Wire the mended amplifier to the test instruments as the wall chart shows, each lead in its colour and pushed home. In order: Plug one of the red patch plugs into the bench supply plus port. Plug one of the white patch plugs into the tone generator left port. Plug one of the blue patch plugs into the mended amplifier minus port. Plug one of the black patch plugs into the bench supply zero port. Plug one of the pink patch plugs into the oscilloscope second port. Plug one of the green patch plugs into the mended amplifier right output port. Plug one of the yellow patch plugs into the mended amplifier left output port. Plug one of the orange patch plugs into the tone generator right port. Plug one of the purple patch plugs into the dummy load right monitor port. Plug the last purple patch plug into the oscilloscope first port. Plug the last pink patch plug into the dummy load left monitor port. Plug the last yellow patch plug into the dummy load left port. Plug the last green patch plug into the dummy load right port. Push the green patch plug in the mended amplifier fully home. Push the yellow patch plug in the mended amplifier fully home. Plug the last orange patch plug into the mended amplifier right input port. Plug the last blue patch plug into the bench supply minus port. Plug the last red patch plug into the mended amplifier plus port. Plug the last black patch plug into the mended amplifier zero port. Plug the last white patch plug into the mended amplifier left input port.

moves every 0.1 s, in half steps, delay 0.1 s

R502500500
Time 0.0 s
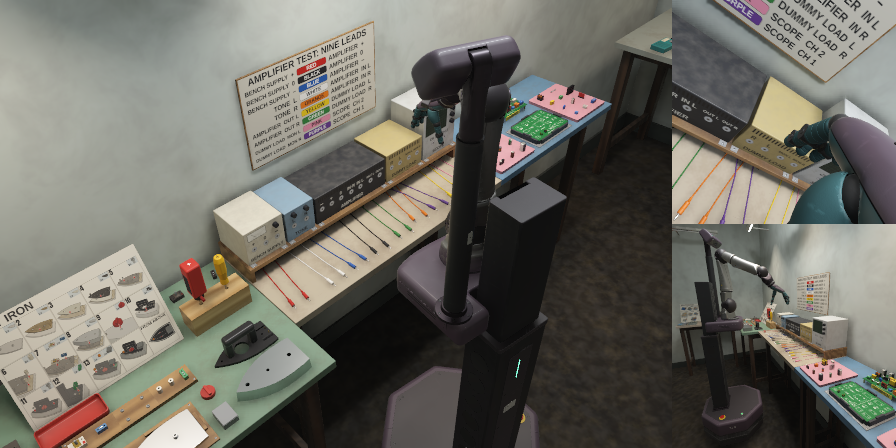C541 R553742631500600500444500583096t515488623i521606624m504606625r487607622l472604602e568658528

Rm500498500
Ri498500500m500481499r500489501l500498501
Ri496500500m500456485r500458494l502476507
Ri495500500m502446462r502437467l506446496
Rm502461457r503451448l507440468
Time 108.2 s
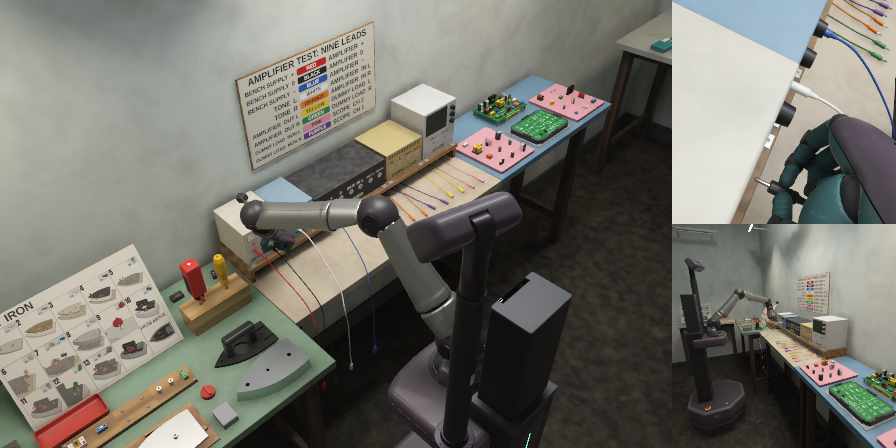C541 R435800574469595507576521562000t518535606i519555608m506545564r490543557l479541552e511725517

R491498511
hold
hold
hold
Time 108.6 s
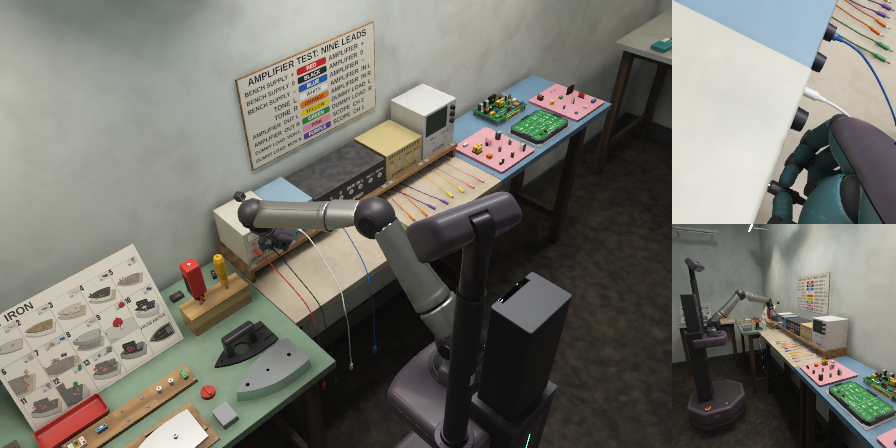C541 R434800575469595507576521562000t517535606i519555608m506545564r490543557l479541552e510726518

Rt501505498i501495497
Ri501494497
Rt501506497i501493496r499500499l500501499
Rt501507497m500500499
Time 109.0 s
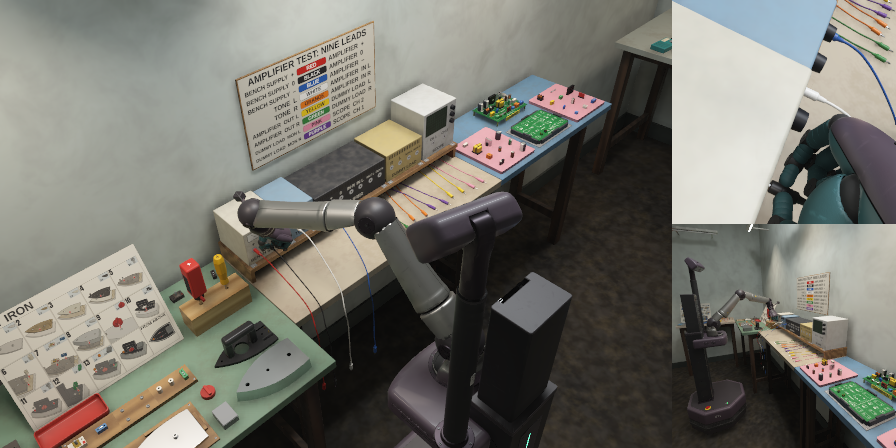C541 R434800575469595507576521562000t517535606i519555608m506545564r490543557l479541552e509726518

R503500496502500502500t502508496i502492495r500501499
R507502489504502503500i502491495
R508502487
R507500489504502503500i500491494
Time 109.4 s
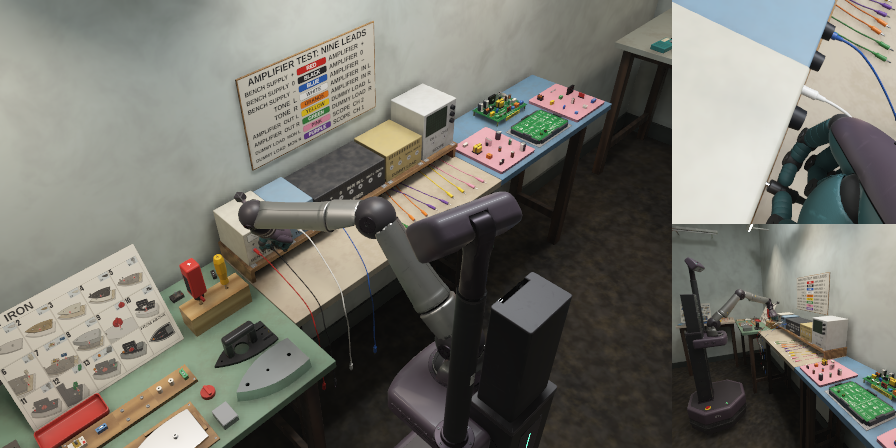C541 R434800575468594508576521562000t518535606i520555608m506545563r490543556l478542551e510726517

Rt501507497i500493495
Rt500504498i500496497
R504498499500500500500t500504499
Rm500500501r500499501l500499501
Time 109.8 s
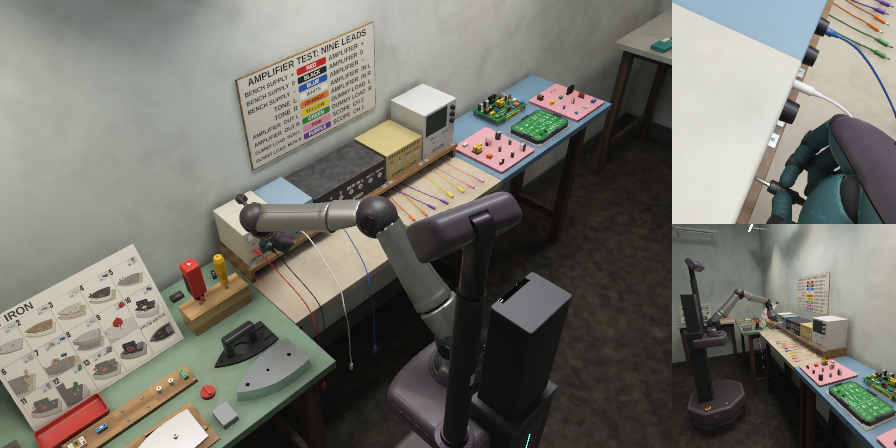C541 R434800574467594510576521562000t518535606i519555608m506545563r490543556l478542551e511724516

hold
hold
R500498502
R499498504
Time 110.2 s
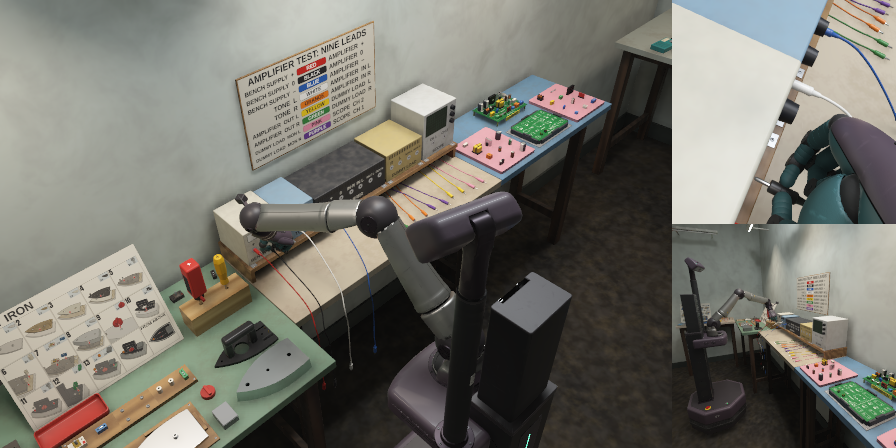C541 R434800574467594509576520562000t518535606i519555608m506545563r490542557l478541552e511724516

R497496506
R497496508
R497496506
hold
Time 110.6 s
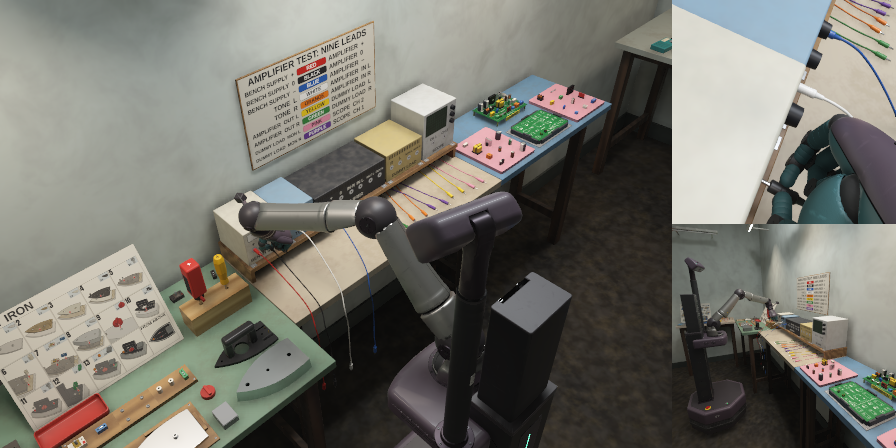C541 R433800575467594509576520562000t518535606i519555608m506545564r490542557l478541552e510725516

R500498502
Rt501504498m500500501
Rt501505497i501494497
Rt501506497m500500499r500501499
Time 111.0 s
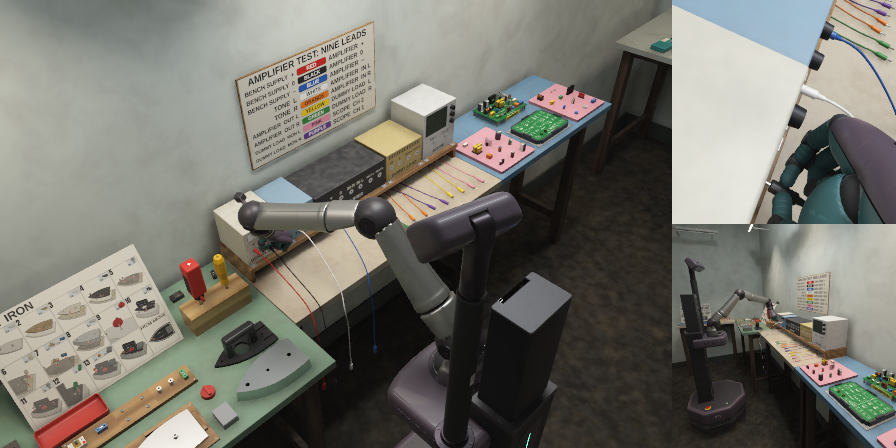C541 R433800575467594509576520562000t518535606i519555608m506545564r490542557l478541552e510725517

R502498502t501508496i502491495m500500499
R499496506t502514492i503486491m500500501r499500500
R497494510t502520487i504481486m500500501
R494494513t503520487m500500499
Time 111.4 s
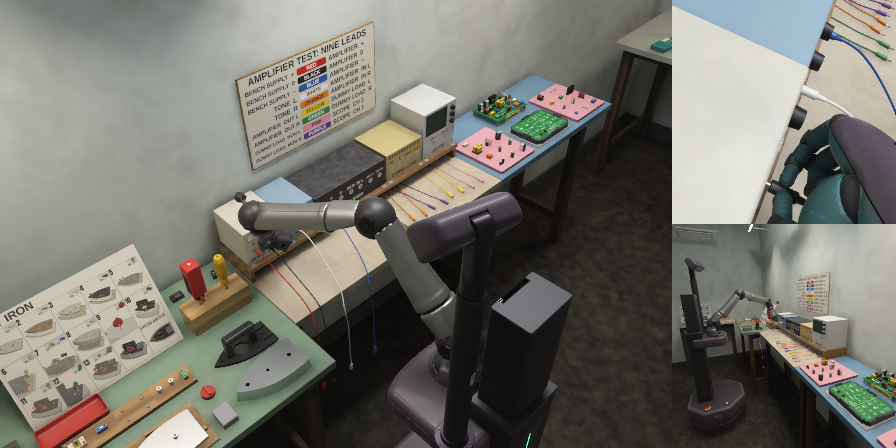C541 R433800575467594509576520562000t517536606i519555608m506545564r490543557l478541552e510726517

R490494513i504480485m500500499r500501499l501501499
R488496514m500500499
R488496514
R490496513
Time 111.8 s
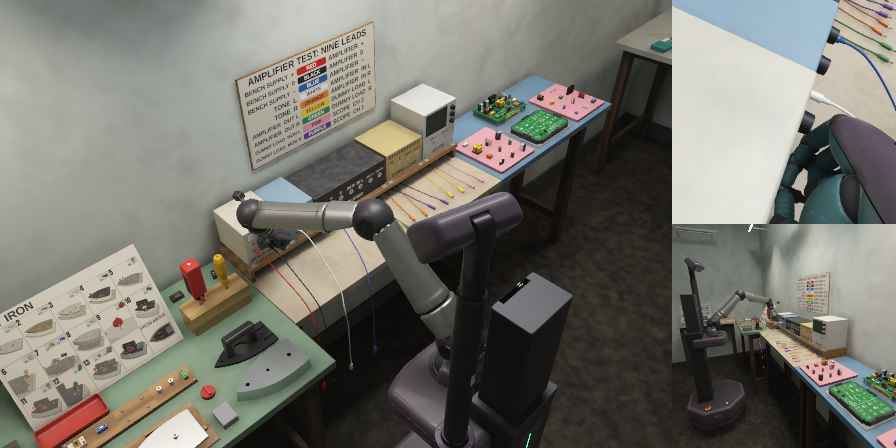C541 R432800577467594509576520562000t516537606i519556609m506545563r490543556l478542551e508727517

R491494511
R491494509
R493494505
R492494501
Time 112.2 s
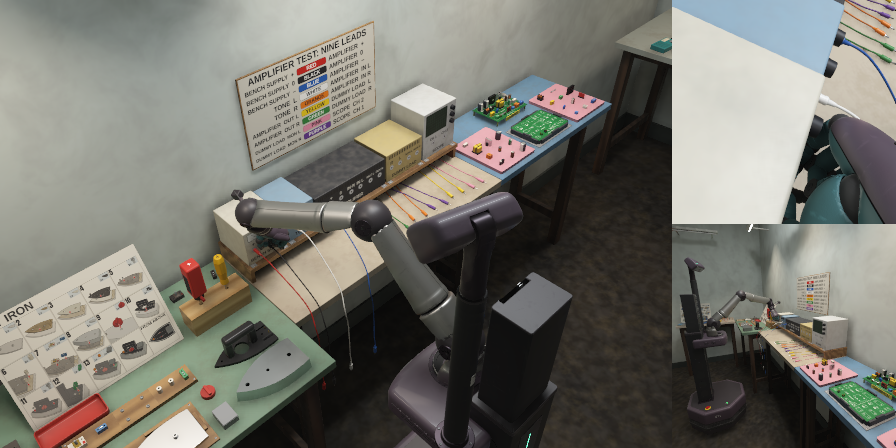C541 R431800578467594509576520561000t515537605i519556609m506545563r490543556l478542551e507729518

R494496501
R496496502
R497496504
R499496506
Re501506510
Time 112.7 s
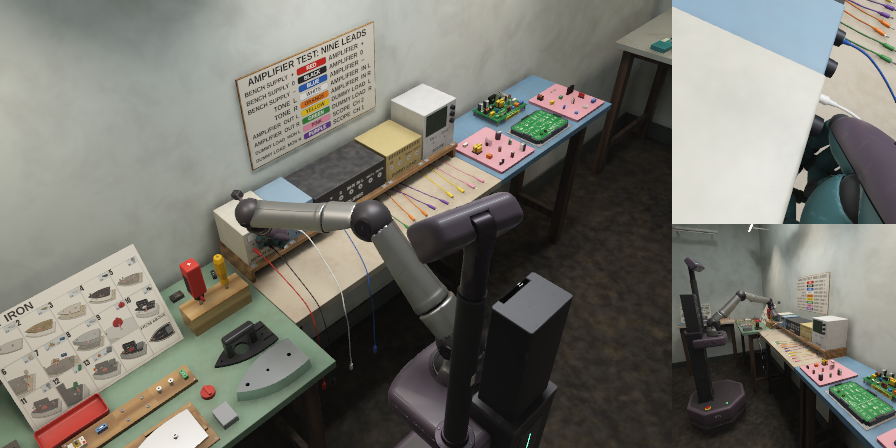C541 R431800578467594509576520561000t515537605i519556609m506545563r490543556l478542551e507729518

hold
hold
R497496504t506519489
hold
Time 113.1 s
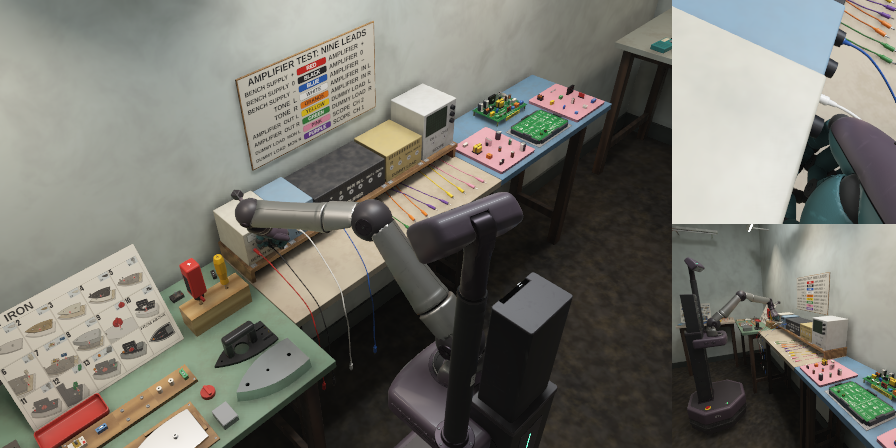C541 R431800578467594509576520562000t515537605i519556609m506545563r490543556l478542551e508729519

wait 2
R497494504
R495494505
R492492503
R492494503
R492496503
R495496505
R497498506
hold
Rt508518489i505479484
hold
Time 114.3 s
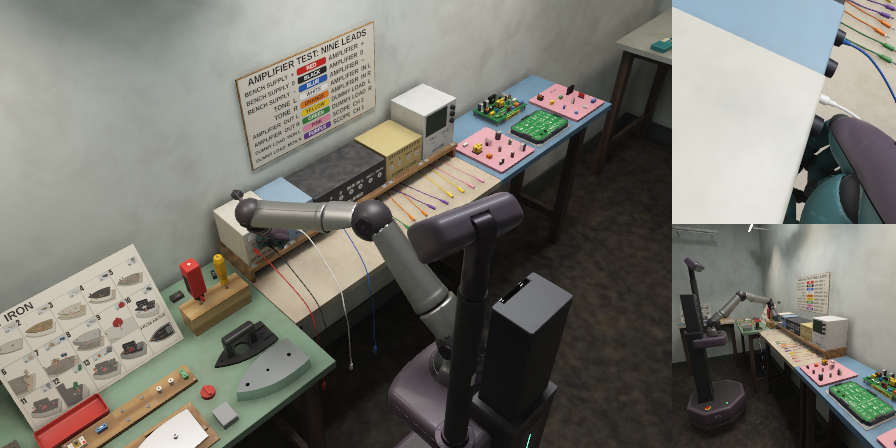C541 R431800578467594509576520562000t515537606i519556609m506545563r490543556l478542551e507729519

hold
R501496504
R504496503
R506496501
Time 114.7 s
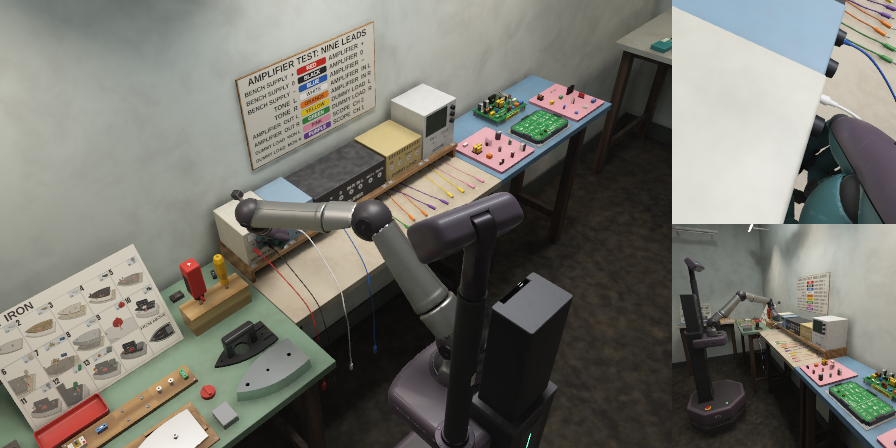C541 R431800578467594509576520562000t516537606i518556609m506545563r490543556l478542551e508729519

Rt505515492i504484488
Rt501505498i501494497
Rt500499500i500501500
Rt500497500i500503500
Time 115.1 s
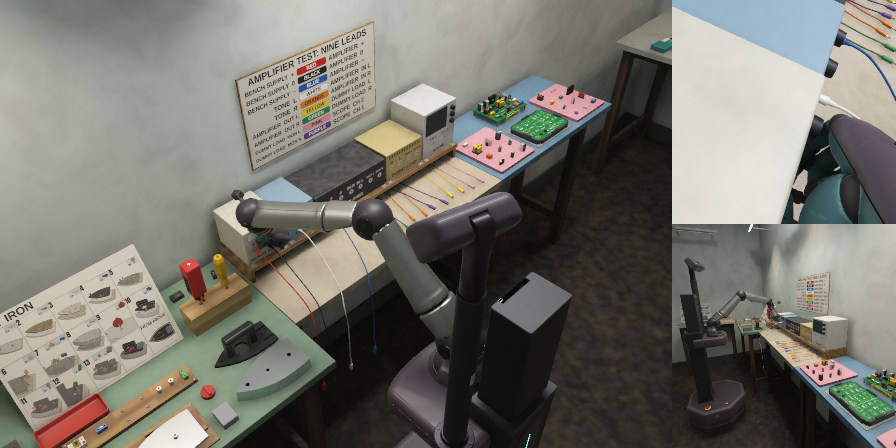C541 R431800578467594509576521562000t517536607i518556609m506545563r490543556l478542551e508728519

Rt500495501i499506500
Rt500492501i499509499m500499505r500498503l500498504
Rt500496500i499505499m500498507r500499503l500499503
Rt501499499m500499507r500498506l501498505
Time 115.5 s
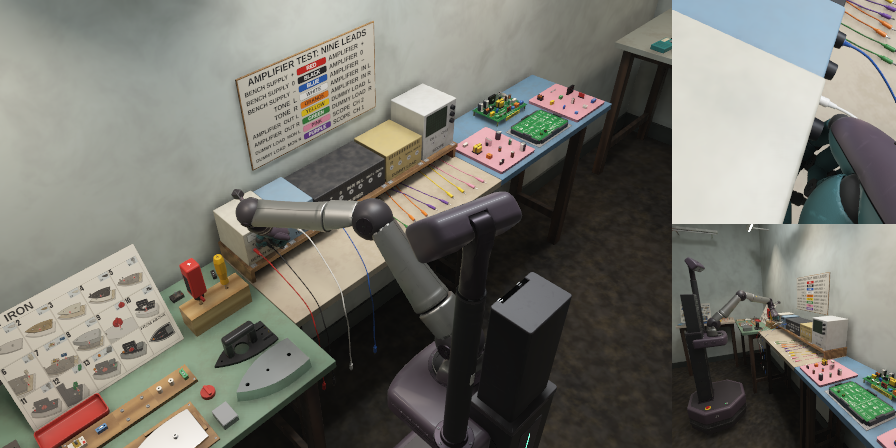C541 R431800578467594509576520562007t517531607i518562609m506544564r490543557l478541552e508728519

R504496498m500500506r500499504l500500503
R513492488r500500504l500500503
R525484475r500500502l500500502
R537476461502500498500m500500501r500500502
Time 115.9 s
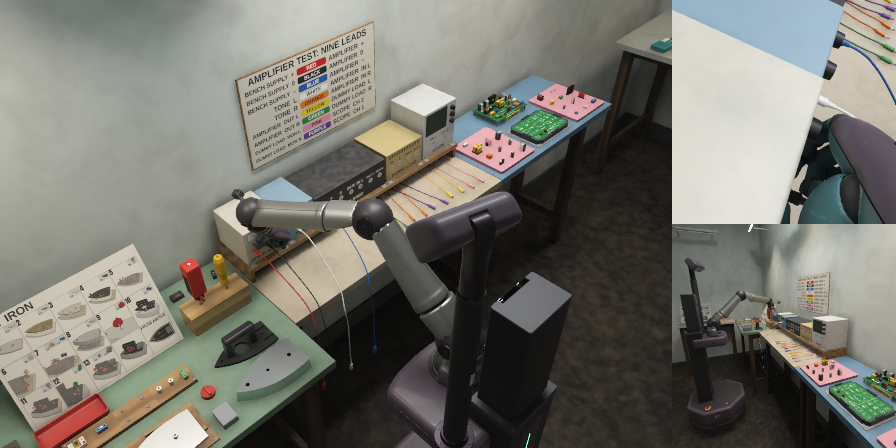C541 R432800578467594509576520562009t517530606i518564608m506543573r490541563l478540557e509728519

R544468452505498495500m500500501l501500501
R549460443511496491500r500500502l501500501
R551454441515496490500r500499501
R540464454511496491500r500499501l500499501
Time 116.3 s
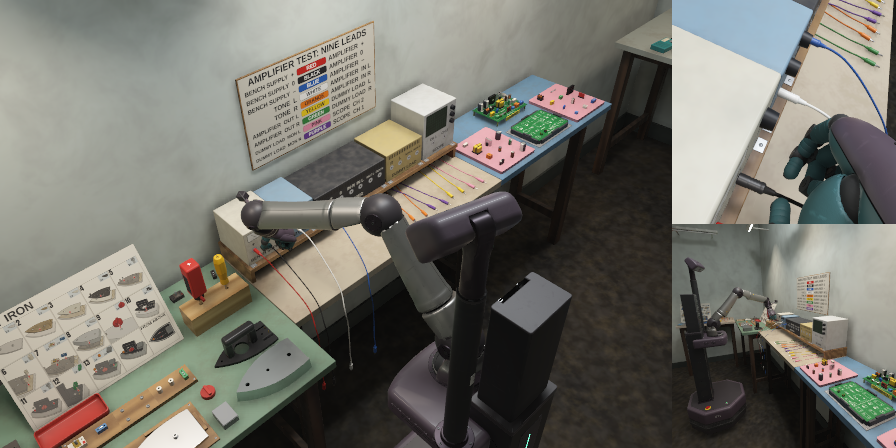C541 R438794570469594512576516563008t517530606i518564608m506543574r490541565l479540559e515718511

R527476474
hold
hold
hold
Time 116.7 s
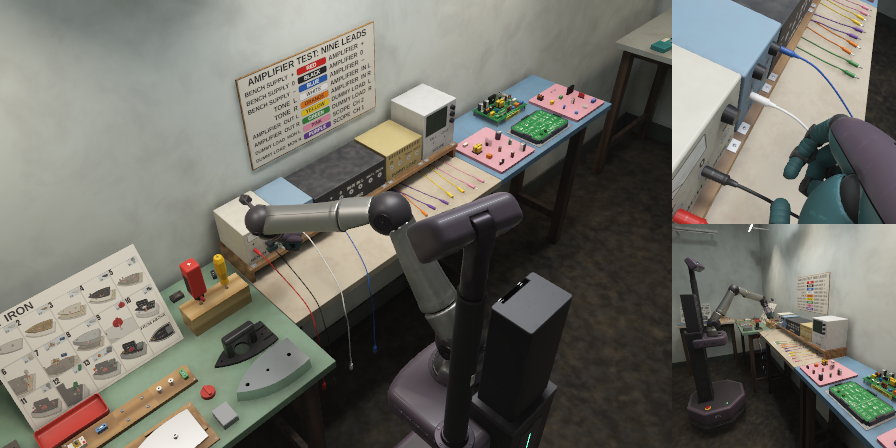C541 R442791566472595516575511565008t517530606i518564608m506543574r490540566l478539560e518715508

hold
B500498500
B500494500
B500488500
B500480500
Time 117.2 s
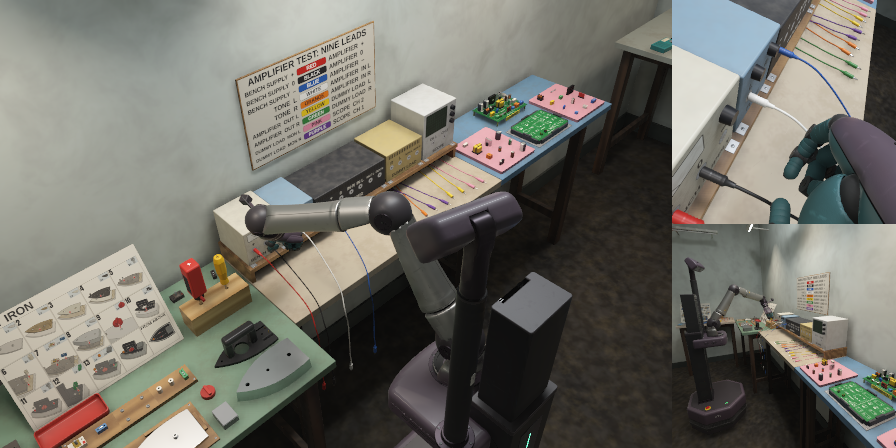C541 R444791567473595516575511565008t517530606i518564608m506543574r490540566l478539560e519715510

B500473500
B500467499
B500462499
B500456500
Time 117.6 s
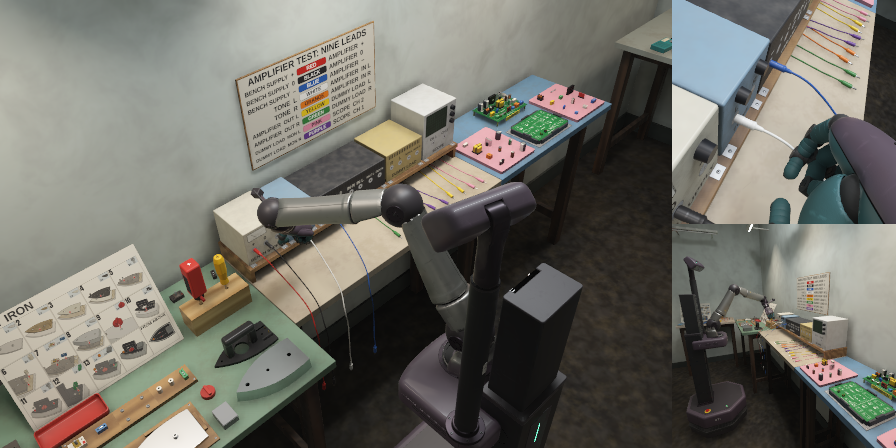C541 R451791574472595516575511565008t517530606i518564608m506543574r490540566l478539560e526715516

B499451500
B499446499
B499441499
B500437499
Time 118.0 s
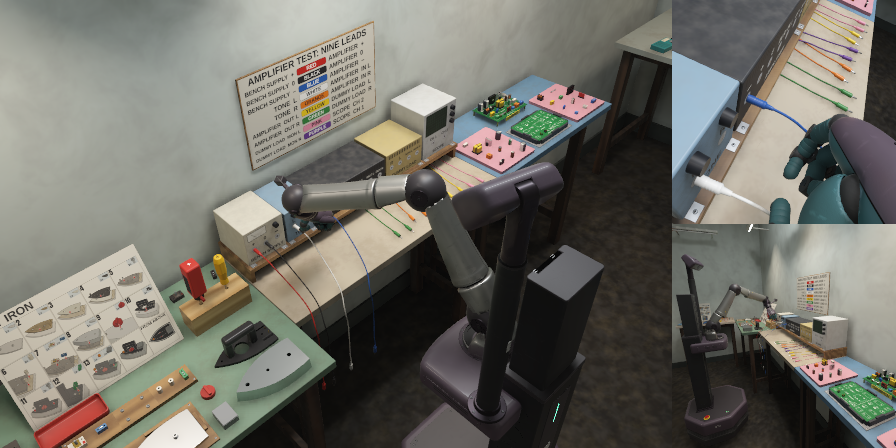C541 R467791587473595516575511565008t517530606i518564608m506543574r490540566l478539560e542715529

B500434499
B499431499
B499429499
B499427499
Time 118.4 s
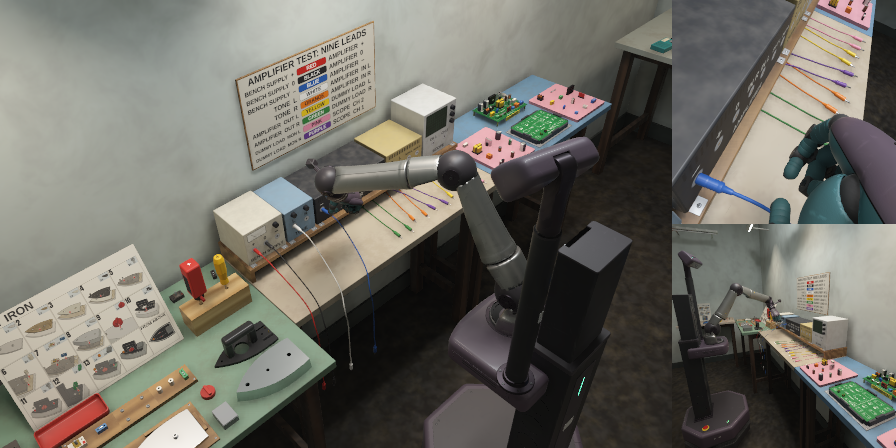C541 R488791606473595516576511565008t517530606i518564608m506543574r490540566l478539560e563715548

B500426499
R502500500 B500426499
B499426499
B499427500
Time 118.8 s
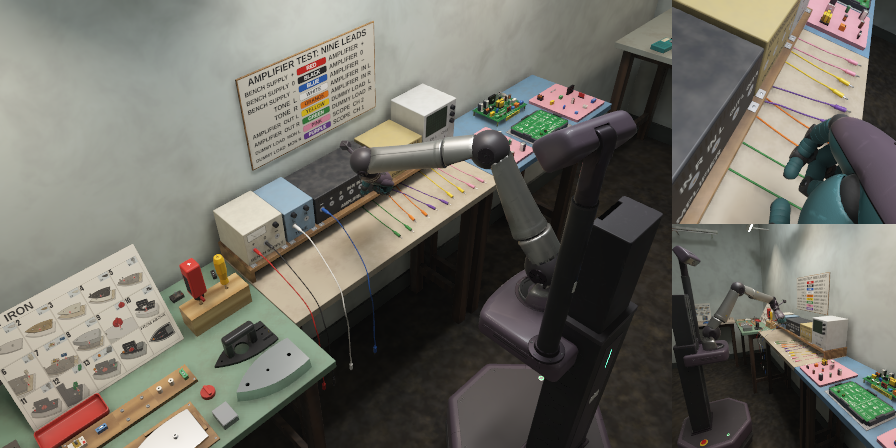C541 R513791627473595516576511564008t517530606i518564608m506543574r490540566l478539560e587715569

B499428500
B500430499
B499432499
B499436499
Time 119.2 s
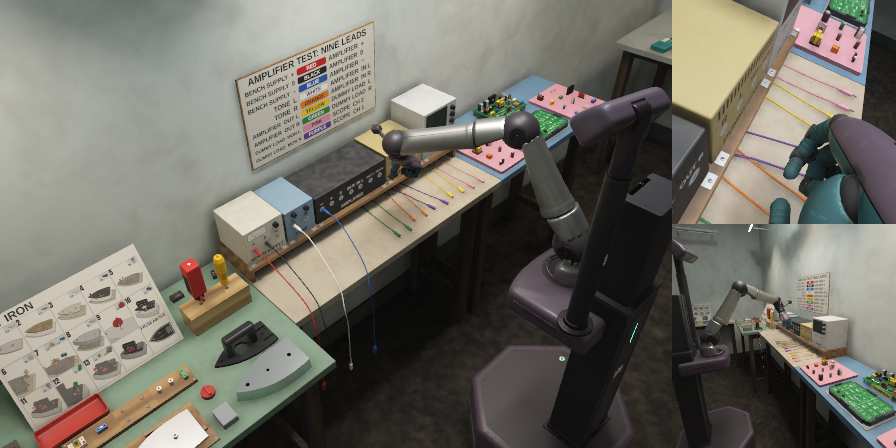C541 R536791647473595516576511564008t517530606i518564608m506543574r490540566l478539560e611715589

B499440499
B500444499
B500448500
B500453500
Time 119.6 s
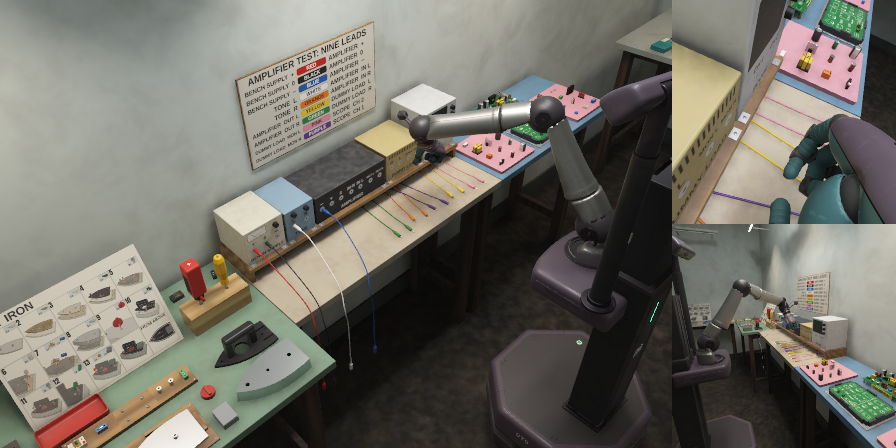C541 R557791664473595516576511564008t517530606i518564608m506543574r490540566l478539560e631715606

B500459499
B500465499
B499472500
B499478500
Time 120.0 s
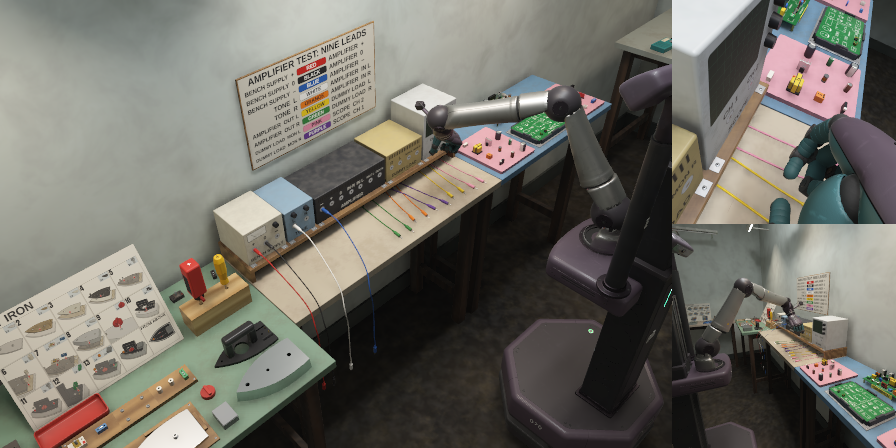C541 R572791677473595516576511564008t517530606i518564608m506543574r490540566l478539560e647715619

B500484500
B500491500
hold
hold
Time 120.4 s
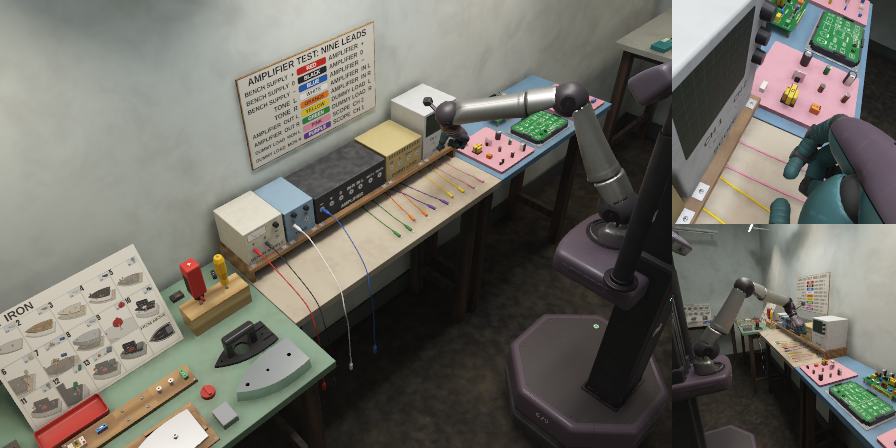C541 R576791681472595516576511564008t517530606i518564608m506543574r490540566l478539560e650715622

hold
hold
hold
hold
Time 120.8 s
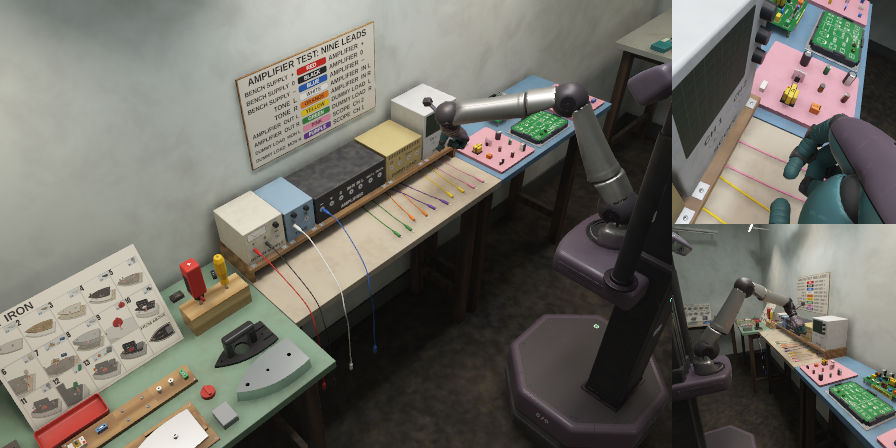C541 R576791680473595516576511564008t517530606i518564608m506543574r490540566l478539560e650715622

hold
R506500497498496498500
R508504497493494495500
R512506496491490491500
R513510494487486490500e498502502
R515512492484482488500e498502502
